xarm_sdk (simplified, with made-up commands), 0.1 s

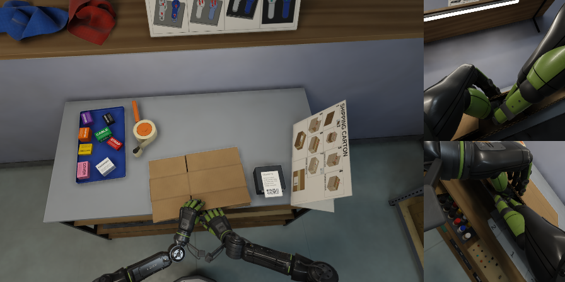R 424 -157 -15, 4 1 -100, 91 42 4, 30, tips 55 104 74, 27 144 97, 5 155 100, -17 144 98, -40 123 85. L 530 -105 44, 72 -52 -47, -54 2 -84, 0, tips 16 -33 124, 22 -46 124, 5 -47 122, -13 -47 122, -27 -49 109. Base. Camera 244 -113 1237, 44 -5 -90, -9 -100 1
right.set_servo_cartesian([424.2, -156.9, -15.2, 177.5, 0.7, 114.8])
right.set_gripper_position(269)
right.move_thumb(55.3, 103.8, 74.3)
right.move_index(26.8, 143.6, 96.9)
right.move_middle(4.7, 154.7, 100.3)
right.move_ring(-17.2, 144.3, 97.5)
right.move_little(-39.9, 123.0, 85.2)
left.set_servo_cartesian([529.7, -105.2, 44.2, -119.0, -15.4, -117.5])
left.set_gripper_position(0)
left.move_thumb(15.8, -33.1, 123.7)
left.move_index(22.4, -46.0, 124.1)
left.move_middle(5.2, -47.0, 121.9)
left.move_ring(-12.5, -46.9, 121.6)
left.move_little(-27.4, -49.0, 109.5)
base.move(0.0, 0.0, 0.0)

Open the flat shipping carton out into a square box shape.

right.set_servo_cartesian([423.0, -156.8, -22.5, 178.3, 0.6, 114.8])
right.set_gripper_position(261)
right.move_thumb(55.3, 103.6, 74.4)
right.move_index(26.3, 143.2, 97.3)
right.move_middle(4.8, 153.1, 101.8)
right.move_ring(-17.3, 144.5, 97.3)
right.move_little(-39.9, 122.7, 85.4)
left.set_servo_cartesian([527.6, -106.7, 44.4, -119.0, -15.8, -117.7])
left.move_thumb(18.1, -56.6, 114.5)
left.move_index(18.7, -32.1, 117.1)
left.move_middle(5.0, -41.9, 118.6)
left.move_ring(-11.4, -41.1, 118.7)
left.move_little(-27.3, -49.0, 109.5)
